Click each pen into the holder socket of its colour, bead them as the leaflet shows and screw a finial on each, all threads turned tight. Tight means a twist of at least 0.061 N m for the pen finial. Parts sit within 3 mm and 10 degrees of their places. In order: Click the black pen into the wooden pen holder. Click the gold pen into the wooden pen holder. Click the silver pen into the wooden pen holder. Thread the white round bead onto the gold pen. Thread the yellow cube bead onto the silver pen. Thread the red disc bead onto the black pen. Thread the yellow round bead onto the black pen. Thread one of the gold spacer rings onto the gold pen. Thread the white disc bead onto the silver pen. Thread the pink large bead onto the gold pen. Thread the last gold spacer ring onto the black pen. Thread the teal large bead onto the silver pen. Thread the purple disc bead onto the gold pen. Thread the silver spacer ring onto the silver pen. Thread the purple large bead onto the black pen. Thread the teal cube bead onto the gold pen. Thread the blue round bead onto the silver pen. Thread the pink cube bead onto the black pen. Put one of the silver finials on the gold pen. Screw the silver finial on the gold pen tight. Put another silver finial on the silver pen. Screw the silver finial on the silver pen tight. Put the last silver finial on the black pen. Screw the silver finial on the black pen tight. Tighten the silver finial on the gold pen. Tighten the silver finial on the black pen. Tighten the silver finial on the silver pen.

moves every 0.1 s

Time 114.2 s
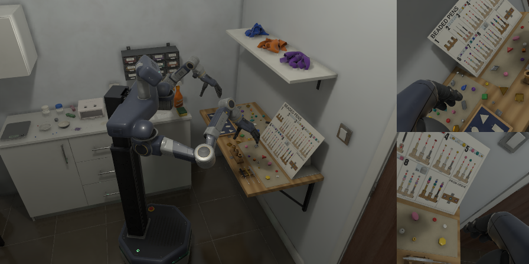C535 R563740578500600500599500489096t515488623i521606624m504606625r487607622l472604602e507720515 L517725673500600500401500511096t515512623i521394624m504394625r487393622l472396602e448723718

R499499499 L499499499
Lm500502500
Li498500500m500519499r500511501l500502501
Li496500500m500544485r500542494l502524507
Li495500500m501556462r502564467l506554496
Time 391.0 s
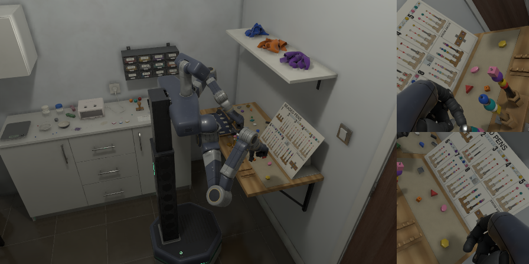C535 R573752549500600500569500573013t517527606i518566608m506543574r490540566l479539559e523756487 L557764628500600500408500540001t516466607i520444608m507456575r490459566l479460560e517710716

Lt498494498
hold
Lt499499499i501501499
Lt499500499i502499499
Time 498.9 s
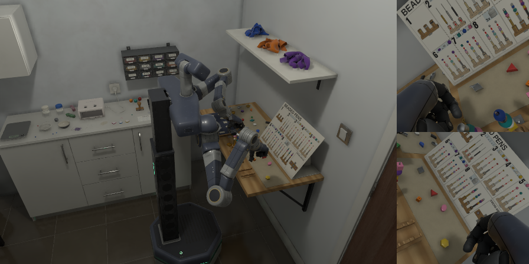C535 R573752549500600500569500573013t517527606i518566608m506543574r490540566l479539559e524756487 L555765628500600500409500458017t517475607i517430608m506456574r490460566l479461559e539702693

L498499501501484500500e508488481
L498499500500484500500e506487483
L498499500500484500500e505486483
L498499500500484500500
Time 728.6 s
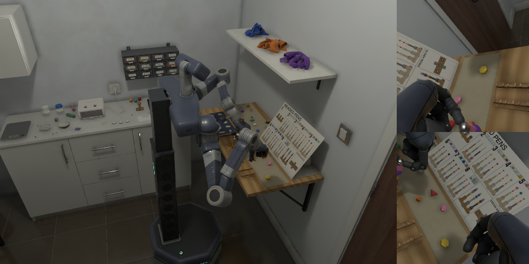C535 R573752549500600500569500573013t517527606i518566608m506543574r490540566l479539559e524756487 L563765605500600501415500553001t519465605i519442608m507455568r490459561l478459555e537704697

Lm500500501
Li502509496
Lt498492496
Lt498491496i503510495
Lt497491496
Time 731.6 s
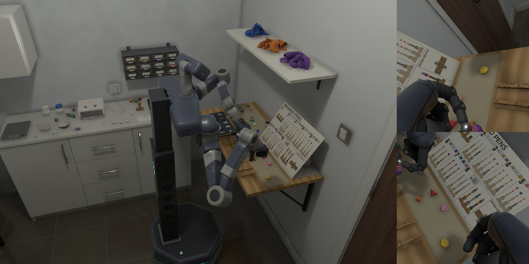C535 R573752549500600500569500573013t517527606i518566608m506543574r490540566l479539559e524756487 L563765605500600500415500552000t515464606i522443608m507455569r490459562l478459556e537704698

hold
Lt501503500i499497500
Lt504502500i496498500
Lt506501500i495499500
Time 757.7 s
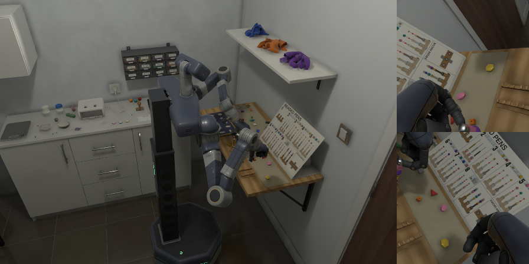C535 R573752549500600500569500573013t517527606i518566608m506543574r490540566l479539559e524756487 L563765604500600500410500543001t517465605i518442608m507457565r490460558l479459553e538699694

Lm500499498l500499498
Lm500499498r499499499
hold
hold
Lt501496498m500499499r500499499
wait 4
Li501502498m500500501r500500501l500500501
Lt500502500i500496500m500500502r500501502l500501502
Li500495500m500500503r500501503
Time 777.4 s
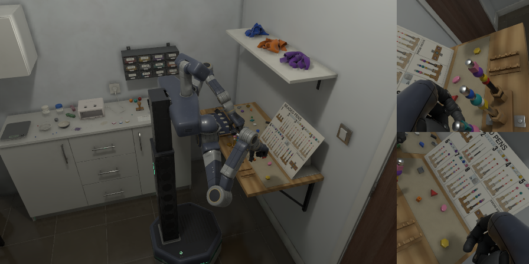C535 R573752549500600500569500573013t517527606i518566608m506543574r490540566l479539559e524756487 L556768627500600500424500565003t521467606i518442609m507455563r490457556l478458551e510703718

L499500500500529500500t496488494i503515490
L499500500499529499500e499528504
L499500500499517499500
L498500500500506500500
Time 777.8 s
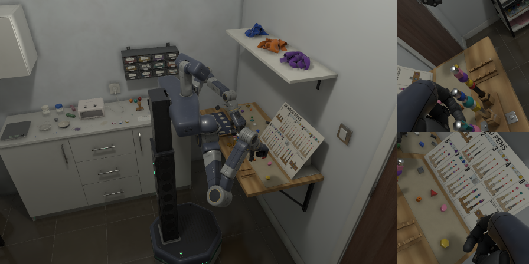C535 R573752549500600500569500573013t517527606i518566608m506543574r490540566l479539559e524756487 L557768627501600499451501587004t523467607i519441609m507455563r490457556l478458551e509710720

hold
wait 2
Lt493487493
hold
L498501500500502500500t493485491i503518487
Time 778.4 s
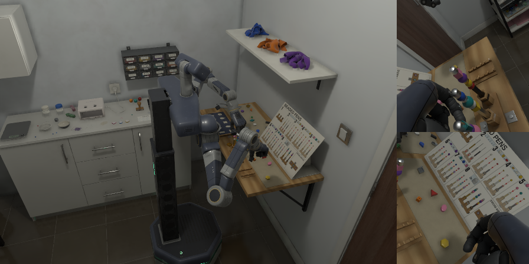C535 R573752549500600500569500573013t517527606i518566608m506543574r490540566l479539559e524756487 L557768627500600499452501588004t523467607i519441609m507455563r490457556l478458551e509710720

L498501500500508500500t493483490i503519485
L499501500500513500500t494483490
L499501500500515500500i505520485
L499500500501515499500t496483490i504519486
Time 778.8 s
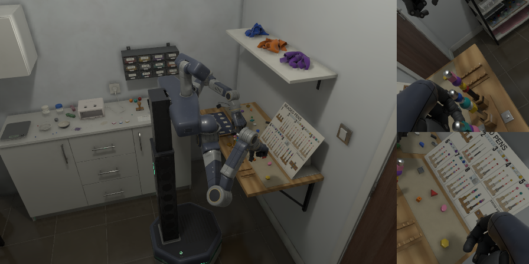C535 R573752549500600500569500573013t517527606i518566608m506543574r490540566l479539559e524756487 L557768627500600499467501594003t518467607i518443608m507455563r490457556l478458551e511715720

L499500500501510499500
L498500499501505500500
hold
hold
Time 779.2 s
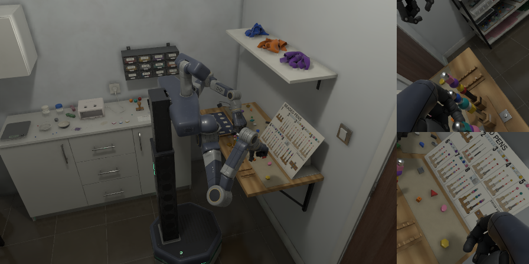C535 R573752549500600500569500573013t517527606i518566608m506543574r490540566l479539559e524756487 L557768627500600499473501596003t518467607i518443608m507455563r490457556l478458551e512717719

L497501499501508499500
L497501498501515499500
L497501497501519500500
L498501497501518500500e515505491
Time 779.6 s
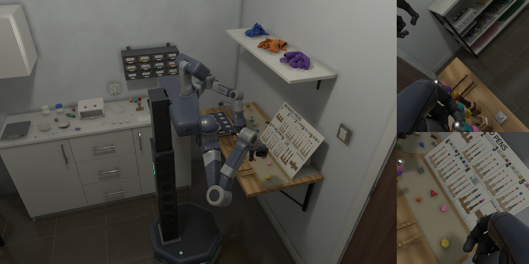C535 R573752549500600500569500573013t517527606i518566608m506543574r490540566l479539559e524756487 L556768626500600498493502600003t517467607i519443608m507455563r490457556l478458551e514721718

L499501499501511500500
hold
hold
hold
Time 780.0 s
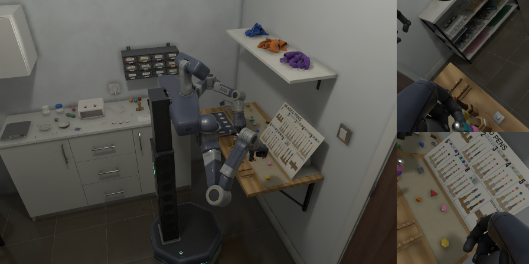C535 R573752549500600500569500572013t517527606i518566608m506543574r490540566l479539559e523756487 L556768626500600499499501600003t516467607i519443608m507455563r490457556l478458551e516721717

L499501500501496500500
L500502500501491500500
L500502500501489499500t501482489i504518487
L500502500500490499500
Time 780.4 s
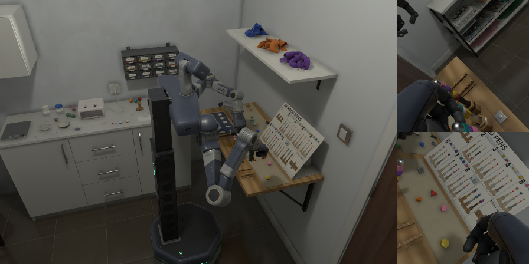C535 R573752549500600500569500573013t517527606i518566608m506543574r490540566l479539559e523756487 L556768626501600499488501599002t515467607i519443608m507455563r490457556l478458551e515720717

L500502500500494500500
hold
hold
hold
L501501501501494500500
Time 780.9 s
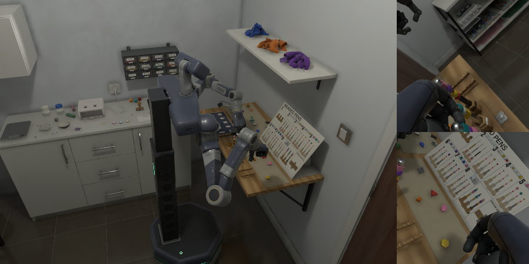C535 R573752549500600500569500573013t517527606i518566608m506543574r490540566l479539559e523756487 L556768626501600499485501599002t514466607i519443608m507455563r490457556l478458551e514720718

L501500501501490500500
L500499501500489501500e496489501
L499498501500491500500
L500498501500494500500
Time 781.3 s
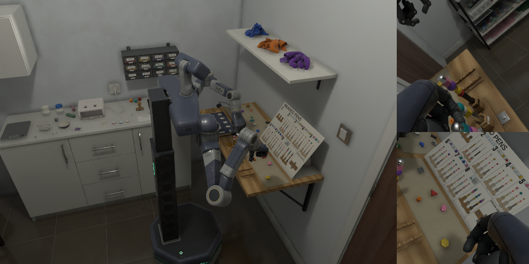C535 R573752549500600500569500573013t517527606i518566608m506543574r490540566l479539559e523756487 L556768626500600499473501596002t514466607i518443608m507455563r490457556l478458551e512717719

L501499501501497500500
L500500501
hold
Lt504484490i504517489r500499500
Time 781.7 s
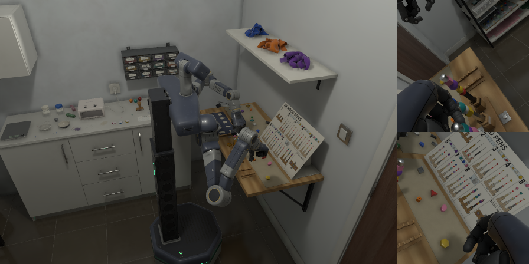C535 R573752549500600500569500573013t517527606i518566608m506543574r490540566l479539559e523756487 L556767626501600499471501596002t514466607i518443608m507455563r490457556l478458551e511716719

L500501501500499500500t504486492i503515491
L500502501500498500500t503488493i503513492
L499503501501497500500t502489494i502512493
L499503500i502511493
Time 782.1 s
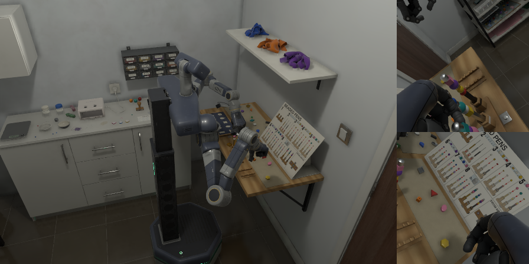C535 R573752549500600500569500573013t517527606i518566608m506543574r490540566l479539559e523756487 L556768626501600499469501595002t516466607i519443608m507455563r490457556l478458551e511716719

L499503500501499501500t502490495i501511494
Lt502491496i498509495
hold
hold
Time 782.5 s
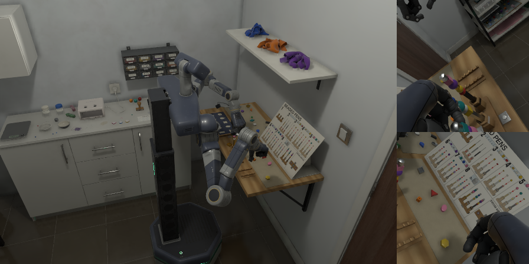C535 R573752549500600500569500573013t517527606i518566608m506543574r490540566l479539559e523756487 L555768626501600499468501595003t515466607i518443609m507455563r490457556l478458551e511716719

L500500500500500500500t503492495
hold
L499500500
hold
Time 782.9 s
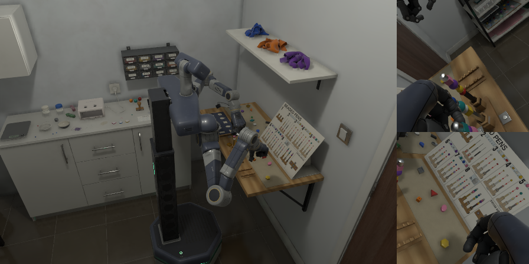C535 R573752549500600500569500573013t517527606i518566608m506543574r490540566l479539559e523756487 L556768626501600499469501595003t516466607i518443609m507455563r490457556l478458551e511716719

L499500500500500500500
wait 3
Lt502492496
Lt501496498i501505498
Lt500501500i500500501
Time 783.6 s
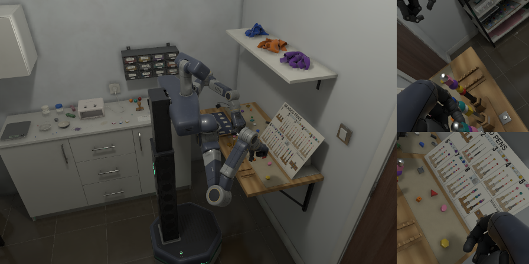C535 R573752549500600500569500573013t517527606i518566608m506543574r490540566l479539559e523756487 L556768626500600499469501595003t516467607i518443609m507455563r490457556l478458551e511716719

Lt500502500i500498500
Lt500504501i500497500
Lt500504501i499496499
Lt500504500i499496500
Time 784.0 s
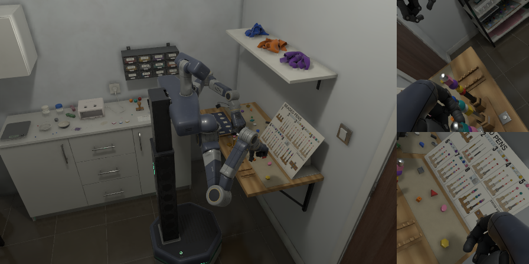C535 R573752549500600500569500573013t517527606i518566608m506543574r490540566l479539559e523756487 L556768626500600499469501595007t516470607i518441608m507455563r490457556l478458551e511716719

Lt500500499i499496500
Li499496500
hold
hold
Li499497501
